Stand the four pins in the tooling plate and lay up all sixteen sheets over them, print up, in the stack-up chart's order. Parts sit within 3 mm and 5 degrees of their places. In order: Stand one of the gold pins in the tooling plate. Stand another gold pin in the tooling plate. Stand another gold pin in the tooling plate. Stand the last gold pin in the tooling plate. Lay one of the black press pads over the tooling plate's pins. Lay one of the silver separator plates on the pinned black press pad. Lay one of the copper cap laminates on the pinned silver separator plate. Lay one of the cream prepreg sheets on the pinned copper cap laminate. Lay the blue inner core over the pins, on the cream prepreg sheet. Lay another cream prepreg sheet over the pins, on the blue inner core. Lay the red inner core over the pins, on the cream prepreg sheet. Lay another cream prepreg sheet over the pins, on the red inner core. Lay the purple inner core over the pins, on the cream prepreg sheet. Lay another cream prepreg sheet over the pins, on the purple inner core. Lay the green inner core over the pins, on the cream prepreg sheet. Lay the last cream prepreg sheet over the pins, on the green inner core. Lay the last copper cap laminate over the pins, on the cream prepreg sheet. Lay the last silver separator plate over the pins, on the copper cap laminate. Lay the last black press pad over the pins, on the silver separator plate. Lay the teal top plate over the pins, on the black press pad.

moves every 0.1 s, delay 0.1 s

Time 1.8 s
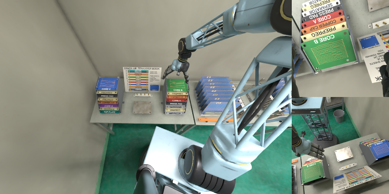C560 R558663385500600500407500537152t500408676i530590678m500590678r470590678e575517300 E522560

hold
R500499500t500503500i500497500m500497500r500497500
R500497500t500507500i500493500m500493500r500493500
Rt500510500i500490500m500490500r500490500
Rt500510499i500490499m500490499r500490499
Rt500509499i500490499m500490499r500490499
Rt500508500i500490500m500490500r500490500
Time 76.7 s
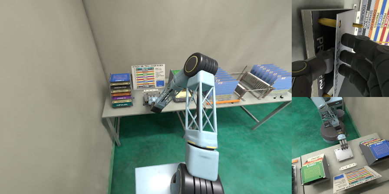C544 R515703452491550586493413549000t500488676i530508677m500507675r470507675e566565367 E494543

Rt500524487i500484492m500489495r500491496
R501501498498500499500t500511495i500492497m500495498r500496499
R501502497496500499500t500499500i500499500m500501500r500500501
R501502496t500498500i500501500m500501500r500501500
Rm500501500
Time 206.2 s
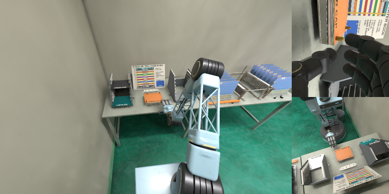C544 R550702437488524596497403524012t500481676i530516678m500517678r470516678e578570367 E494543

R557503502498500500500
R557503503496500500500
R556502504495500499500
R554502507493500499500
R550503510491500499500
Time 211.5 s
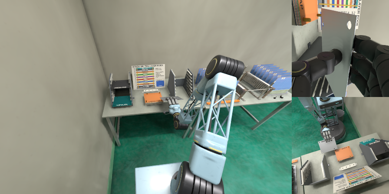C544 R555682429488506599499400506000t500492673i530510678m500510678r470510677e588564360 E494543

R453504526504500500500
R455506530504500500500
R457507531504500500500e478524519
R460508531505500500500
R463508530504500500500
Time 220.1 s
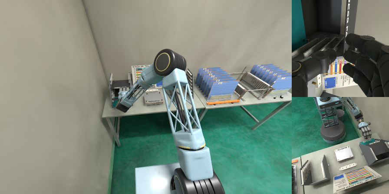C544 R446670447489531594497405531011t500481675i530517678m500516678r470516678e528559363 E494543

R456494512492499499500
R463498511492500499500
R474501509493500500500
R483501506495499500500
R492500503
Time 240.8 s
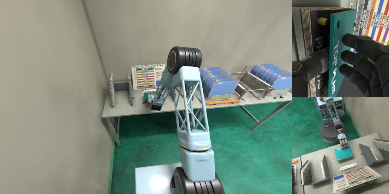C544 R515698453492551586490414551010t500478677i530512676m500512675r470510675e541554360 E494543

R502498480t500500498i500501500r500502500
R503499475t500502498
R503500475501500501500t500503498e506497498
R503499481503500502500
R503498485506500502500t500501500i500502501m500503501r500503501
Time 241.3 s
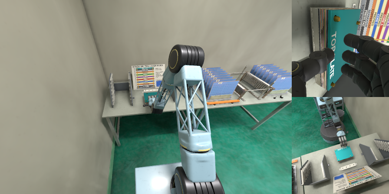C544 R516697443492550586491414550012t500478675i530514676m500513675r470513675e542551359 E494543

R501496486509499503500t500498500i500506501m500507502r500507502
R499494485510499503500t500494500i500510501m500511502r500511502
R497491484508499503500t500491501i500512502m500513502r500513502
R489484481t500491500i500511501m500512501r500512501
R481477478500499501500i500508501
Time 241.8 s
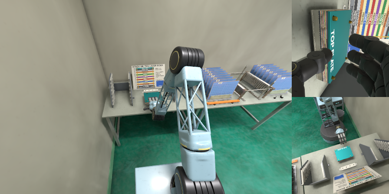C544 R515694435489538592495408538029t500473676i530524678m500525678r470525678e544554361 E494543

R479475478498500500500t500496500
R481478480497500499500
R486484486497500499500
R490489491497500500500
R496495495
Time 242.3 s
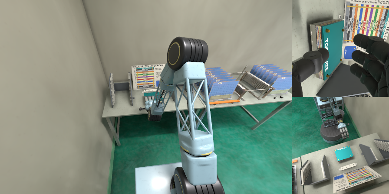C544 R506683425488542590494409541040t500468676i530530678m500531678r470531678e539543350 E494543

hold
R500500500
hold
hold
hold
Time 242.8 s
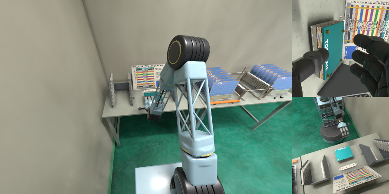C544 R505682424488543590495410542040t500468676i530530678m500531678r470531678e538541348 E494543

hold
hold
hold
hold
hold
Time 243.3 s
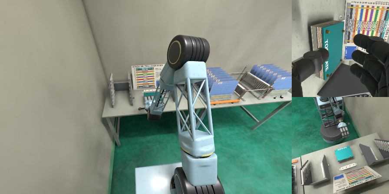C544 R505682424488543590495410542040t500468676i530530678m500531678r470531678e538541348 E494543

done
